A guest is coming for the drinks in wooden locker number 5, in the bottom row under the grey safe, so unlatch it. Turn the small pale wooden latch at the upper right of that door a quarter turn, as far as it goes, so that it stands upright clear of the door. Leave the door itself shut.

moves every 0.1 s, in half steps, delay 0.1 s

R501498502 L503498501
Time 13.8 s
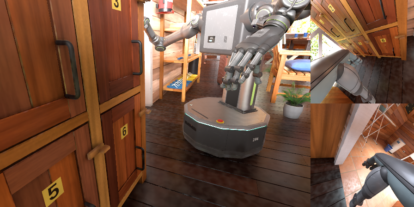C520 R450520597500600500408500460114t518487647i525624648m505625649r485625645l467623622e509509673 L568529381500600500592500540114t518513647i525376648m505376649r485375645l467377622e674450384

R501502502 L503502501e502510499
R501512502e498518496 L503512501e502518499
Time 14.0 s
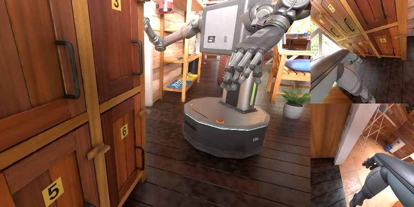C520 R450520597500600500408500460114t518487647i525624648m505625649r485625645l467623622e509509673 L568529381500600500592500540114t518513647i525376648m505376649r485375645l467377622e674450384

R503528501e498532496 L503526501e500530500
R503544501e500550496 L503542501e502550499
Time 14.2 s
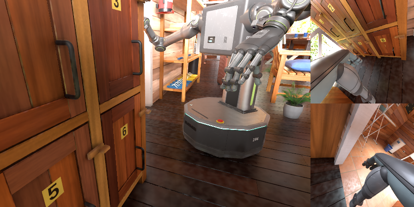C520 R450521597500600500408500460114t518487647i525624648m505625649r485625645l467623622e509509673 L568531381500600500592500540114t518513647i525376648m505376649r485375645l467377622e674451384

R502560499e503562496 L503558501e505584497
R500568500e504570495 L503568501e509608495
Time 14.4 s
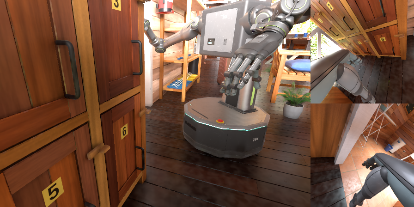C520 R450525597500600500408500460114t518487647i525624648m505625649r485625645l467623622e509512673 L568534381500600500592500540114t518513647i525376648m505376649r485375645l467377622e674454384

R500566500e503568496 L503566501e507600496
R501560502e501564497 L503560501e504580498
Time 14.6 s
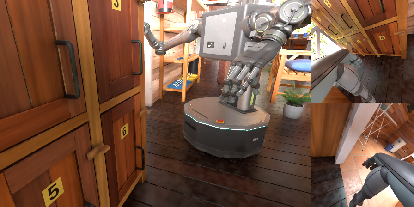C520 R450531597500600500408500460114t518487647i525624648m505625649r485625645l467623622e509518673 L568540381500600500592500540114t518513647i525376648m505376649r485375645l467377622e675462384

R501556502e499560498 L503554501e502564499
R501554502e499558498 L503552501e500560500
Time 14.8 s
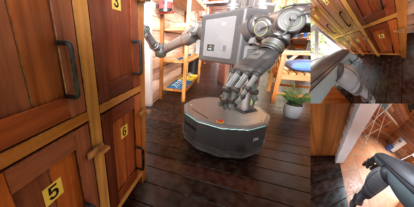C520 R450536597500600500408500460114t518487647i525624648m505625649r485625645l467623622e510523673 L568545381500600500592500540114t518513647i525376648m505376649r485375645l467377622e676469384

R501554502e499558498 L503552501e500560500
R501552502e499556498 L503550501e500556500
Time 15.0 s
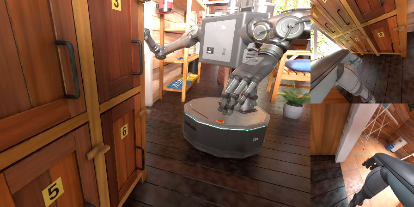C520 R450540597500600500408500460114t518487647i525624648m505625649r485625645l467623622e510527673 L568550381500600500592500540114t518513647i525376648m505376649r485375645l467377622e676473384

R501552502e499556498 L501550502e500560500
R501552502e499556498 L501550502e500558500
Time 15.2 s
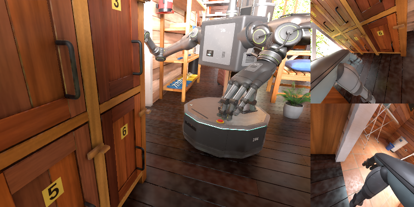C520 R450545597500600500408500460114t518487647i525624648m505625649r485625645l467623622e510532673 L568554381500600500592500540114t518513647i525376648m505376649r485375645l467377622e676477384

R500554500e498558496 L501554502e500562500
R500548500e496556497 L503548501e496540502
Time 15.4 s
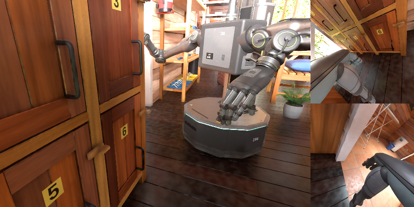C520 R450549597500600500408500460114t518487647i525624648m505625649r485625645l467623622e510536673 L568558381500600500592500540114t518513647i525376648m505376649r485375645l467377622e675482384

R500538500e495546498 L503538501e493514504
R501522502 Le493500504
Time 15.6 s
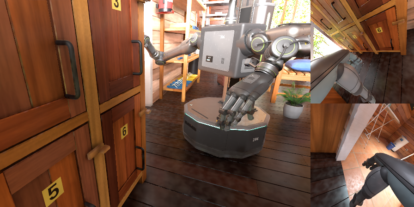C520 R450553597500600500408500460114t518487647i525624648m505625649r485625645l467623622e509540673 L568562381500600500592500540114t518513647i525376648m505376649r485375645l467377622e675486384

hold
hold
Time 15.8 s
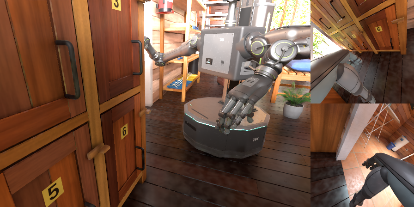C520 R450555597500600500408500460114t518487647i525624648m505625649r485625645l467623622e509543673 L568564381500600500592500540114t518513647i525376648m505376649r485375645l467377622e675485384

hold
hold
L492502493504496503500t500497501i500503501m500503500r500503500l500502501
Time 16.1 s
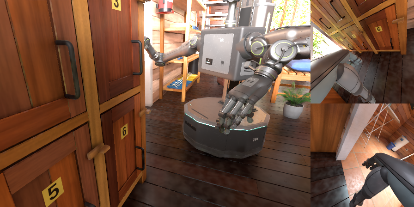C520 R450555597500600500408500460114t518487647i525624648m505625649r485625645l467623622e509543673 L568564381500600500592500540114t518513647i525376648m505376649r485375645l467377622e674485384

L478504484509494504500t500494501i500506501m500507500r500507500l500505503
L461508473517488507500t500491501i500509501m500510500r500509500l500507504
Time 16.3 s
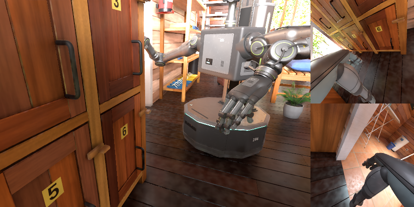C520 R450555597500600500408500460114t518487647i525624648m505625649r485625645l467623622e509543673 L568564381500600500591500540114t518512647i525376649m505376649r485376645l467378623e675486384

R502498499 L446512467522486507500t500490500i500510500m500511500r500510500l500507503
L433514463527482508500t500489500i500510500m500511500r500510500l500507503
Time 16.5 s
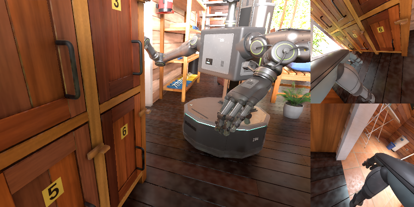C520 R450555597500600500408500460114t518487647i525624648m505625649r485625645l467623622e509543673 L565565379499600504590500543106t518506648i525383650m505382649r485381645l467381625e675498383

L416518457533478512500t500489500i500510500m500511500r500511500l500507503
L403520450539474513500t500489500i500510500m500510500r500511500l500506502
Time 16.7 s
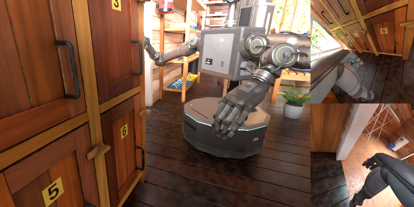C520 R450555597500600500408500460114t518487647i525624648m505625649r485625645l467623622e509544673 L561566377496599511588498547093t518500648i525389650m505389649r485388645l468389628e672513382

L389524444547470516500t500489500i500510500m500510500r500511500l500507501
L378528440551466518500t500490500i500509500m500505500r500505500l500505500
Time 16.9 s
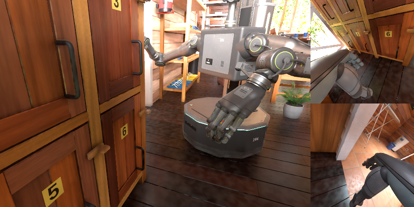C520 R450555597500600500408500460114t518487647i525624648m505625649r485625645l467623622e509544673 L553567373492597521585496553079t518493648i525396650m505396649r485395645l467393630e665527381

L372528443553462519500t500497500i500503500m500505500r500505500l500504500
L372528446556460520500t500498500i500504500m500504500r500504500l500504500
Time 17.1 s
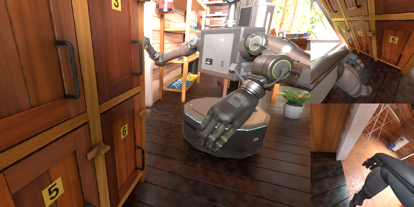C520 R450555597500600500408500460114t518487647i525624648m505625649r485625645l467623622e509543673 L543569369486593534580491559067t518487648i525402650m505401649r485401645l468398630e654538382

L373528450556460520500t500499500i500502500m500501500
L375528453556460520500t500487499i500507499m500503500
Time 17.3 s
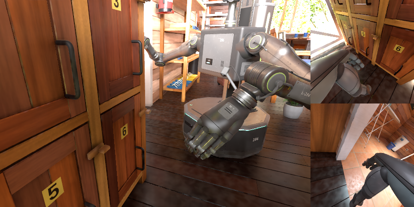C520 R450555597500600500408500460114t518487647i525624648m505625649r485625645l467623622e509543673 L532571366477586546575485565064t518485648i525403650m505403649r485403645l468400630e643546383

L378526458555460518500t500499500i500501500m500501500
L381524464555458518500t500501500i500499500
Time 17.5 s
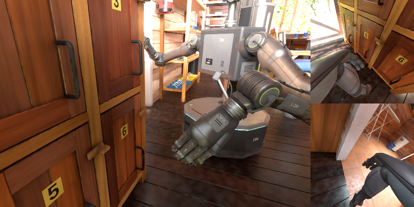C520 R450555597500600500408500460114t518487647i525624648m505625649r485625645l467623622e509543673 L522573362468576557569478569059t518482648i525406650m505404649r485404645l468402630e632551385

L384524469555458518500
L387524474556458520500
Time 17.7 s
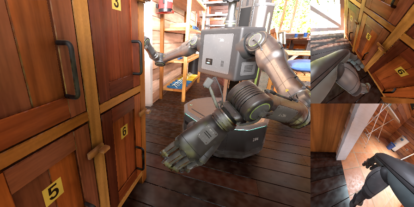C520 R450555597500600500408500460114t518487647i525624648m505625649r485625645l467623622e509543673 L511575360458565564562469572058t518481648i525406650m505405649r485404645l468402630e622554387

L389522480555458518500
L394520484555458518500
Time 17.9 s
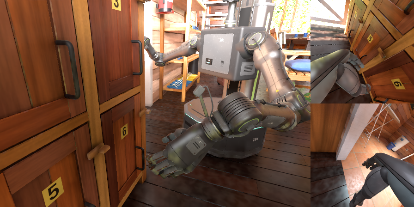C520 R450555597500600500408500460114t518487647i525624648m505625649r485625645l467623622e509543673 L501576358448552568556460573060t518483648i525405650m505405649r485404645l468402630e614556389

L401518489552460517500
L410516493548462518500
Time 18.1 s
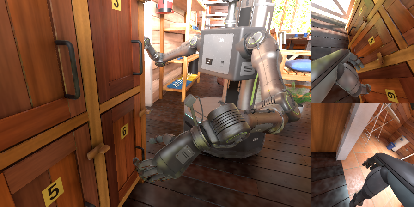C520 R450555597500600500408500460114t518487647i525624648m505625649r485625645l467623622e509543673 L492577358439538569551452571060t518483648i525405650m505405649r485404645l468402630e606557392

L424514497542466514500
L434510499538470512500
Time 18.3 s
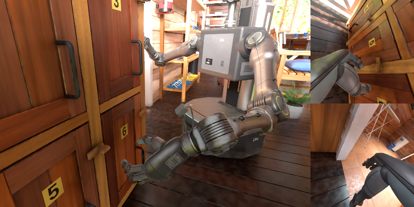C520 R450555597500600500408500460114t518487647i525624648m505625649r485625645l467623622e509543673 L484578357431525568546444568060t518483648i525405650m505405649r485404645l468402630e599557394

L448510500532474510500
L456506503527480508500
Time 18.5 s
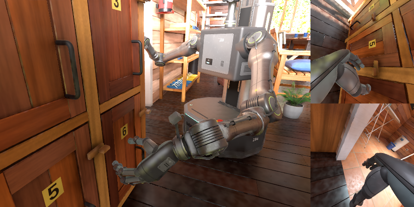C520 R450555597500600500408500460114t518487647i525624648m505625649r485625645l467623622e509543673 L477579357425515564543438566060t518483648i525405650m505405649r485404645l468402630e595558397

L468504503519484506500
L477502503514488504500
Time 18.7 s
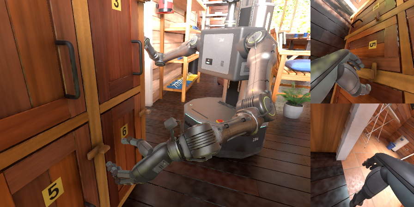C520 R450555597500600500408500460114t518487647i525624648m505625649r485625645l467623622e509543673 L473579357420508560541433563060t518483648i525405650m505405649r485404645l468402630e592559398

L485500501508492502500
hold
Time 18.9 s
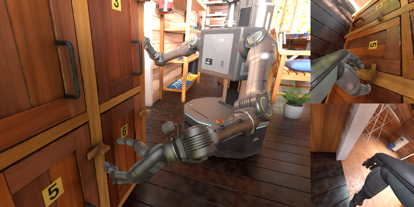C520 R450555597500600500408500460114t518487647i525624648m505625649r485625645l467623622e509543673 L471580358418504558539431561060t518483648i525405650m505405649r485404645l468402630e591559399

hold
hold
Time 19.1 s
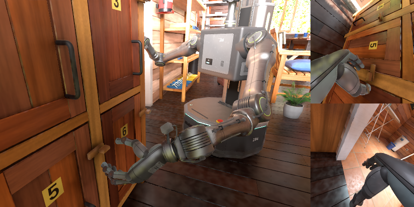C520 R450555597500600500408500460114t518487647i525624648m505625649r485625645l467623622e509543673 L470580358417503556539430560060t518483648i525405650m505405649r485404645l468402630e590559400

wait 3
L503496501
hold
hold
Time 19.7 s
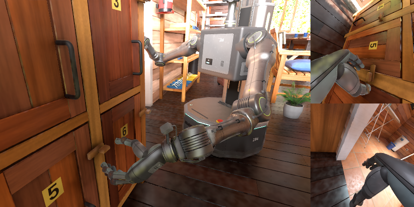C520 R450555597500600500408500460114t518487647i525624648m505625649r485625645l467623622e509543673 L470580358417503556538430560060t518483648i525405650m505405649r485404645l468402630e590559400

L503496501
hold
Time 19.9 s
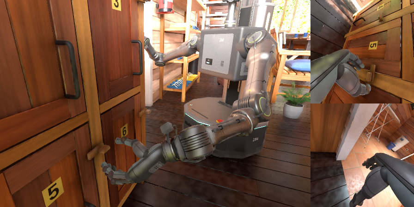C520 R450555597500600500408500460114t518487647i525624648m505625649r485625645l467623622e509543673 L470580358417503556538430560060t518483648i525405650m505405649r485404645l468402630e590560400

hold
L489496508
L475494513501500502500
L464494517
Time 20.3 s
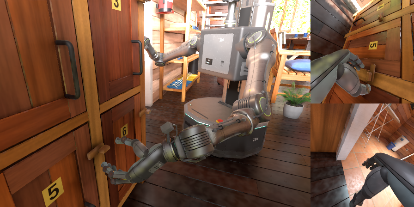C520 R450555597500600500408500460114t518487647i525624648m505625649r485625645l467623622e509543673 L470579358417503556538430560060t518483648i525405650m505405649r485404645l468402630e590560400

L463494515
L468496512
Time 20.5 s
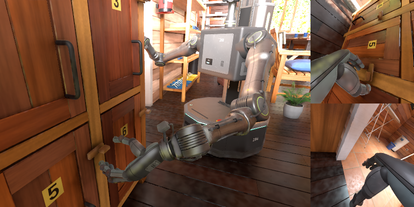C520 R450555597500600500408500460114t518487647i525624648m505625649r485625645l467623622e509543673 L467579359417502556539430560060t518483648i525405650m505405649r485404645l468402630e588559401

L475492509
L481490503
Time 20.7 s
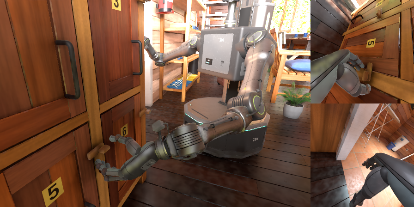C520 R450555597500600500408500460114t518487647i525624648m505625649r485625645l467623622e509543673 L464579360417502556539430560060t518483648i525405650m505405649r485404645l468402630e585558402

L490486498498500501500
L494482497492500502500
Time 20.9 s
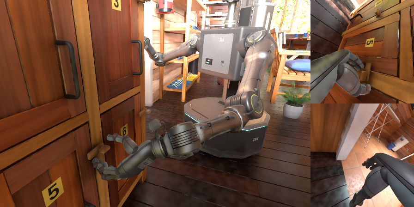C520 R450555597500600500408500460114t518487647i525624648m505625649r485625645l467623622e509543673 L462578361417502556539430560060t518483648i525405650m505405649r485404645l468402630e583557402

L497476495483500507500
L501472497473500510500
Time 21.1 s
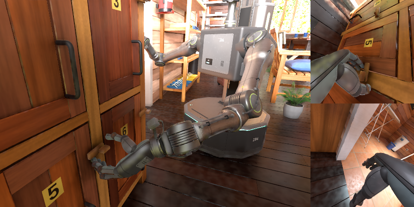C520 R450555597500600500408500460114t518487647i525624648m505625649r485625645l467623622e509543673 L461577360417502556539431561060t518483648i525405650m505405649r485404645l468402630e583556402

L503466501466500513500
L504458507459500517500i502504500
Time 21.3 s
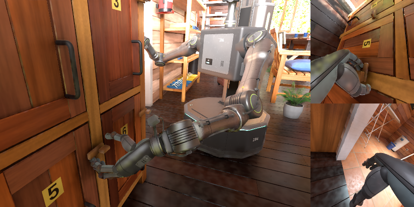C520 R450555597500600500408500460114t518487647i525624648m505625649r485625645l467623622e509543673 L461577360417504556540435564061t518483648i523402650m505405649r485404645l468402630e583557402

L504452512456500519500i502506499
L507454517454500520500i503508499
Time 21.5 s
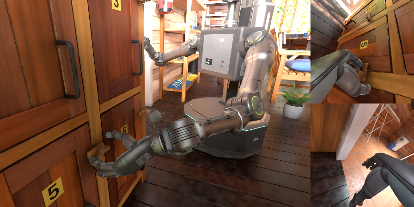C520 R450555597500600500408500460114t518487647i525624648m505625649r485625645l467623622e509543673 L462575360417507556543443570063t518483648i522400649m505405649r485404645l468402630e586559402

L509460525456500519500i503510499
L512466530457500521500i503512500
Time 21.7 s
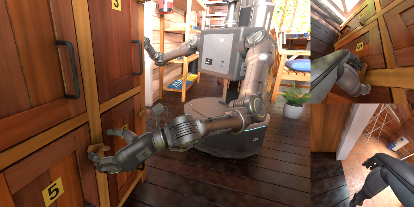C520 R450555597500600500408500460114t518487647i525624648m505625649r485625645l467623622e509543673 L462572361417510555545454577064t518483648i522398649m505405649r485404645l468402630e588562403

L513472534458500520500i503514500
L513478534462500518500i503515499
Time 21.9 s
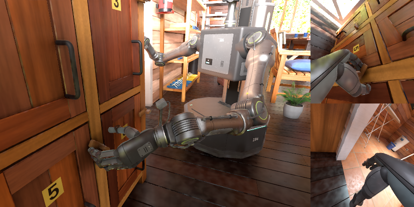C520 R450555596500600500408500460114t518487647i525624648m505625649r485625645l467623622e509543673 L463570363416512553547465581064t518483648i523398649m505404649r485404645l468402630e591565403

L513484534467500515500i503516499m500503500
L512490530474500511500i502517499
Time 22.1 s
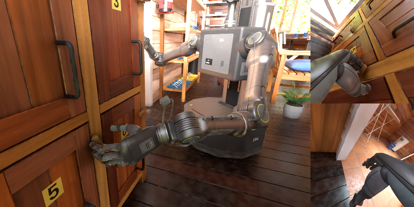C520 R450555596500600500408500460114t518487647i525624648m505625649r485625645l467623622e509543673 L463569364415514552548477585065t518483648i525399649m505402650r485404645l468402630e594568404

L510494527480502509500i501517499m500506499
L506496520488502507500i500516499
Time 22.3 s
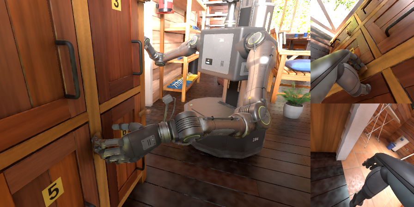C520 R450555597500600500408500460114t518487647i525624648m505625649r485625645l467623622e509543673 L464568366415515550548485586064t518483648i526402649m504401650r485404645l468402630e596570405

Li500515498m501508499
Li499516498m501508498
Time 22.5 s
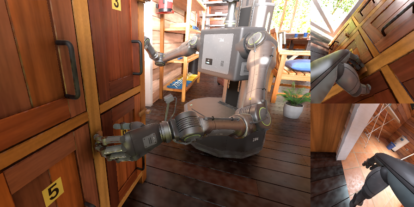C520 R450555597500600500408500460114t518487647i525624648m505625649r485625645l467623622e509543673 L465568367415516549548490587063t518483648i527403649m504401650r485404645l468402630e597571406

Lm501509498
Lm501510498
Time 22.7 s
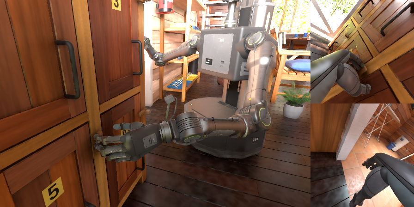C520 R450555597500600500408500460114t518487647i525624648m505625649r485625645l467623622e509543673 L465568367414516549548492587063t518483648i527403649m505402649r485404645l468402630e597571406

Li499517498
L503498510t500505500i499512499m501505499r500495500l499495500
L506498506t500509500i499507499m500501499r500492500l500495500
L512500498t500511500i499502500m500496499r500489500l500493500
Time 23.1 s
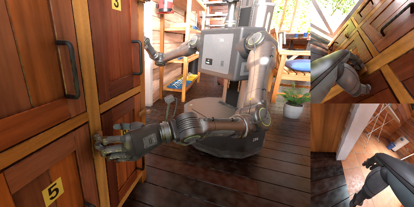C520 R450555597500600500408500460114t518487647i525624648m505625649r485625645l467623622e509543673 L465568367414516549548492587063t518484648i526403649m505402649r485404645l468401630e597571406

L520500487t500511500i499497501m500491500r500489500l501493499
L532502471t500511500i499493501m500487500r500489500l500492497
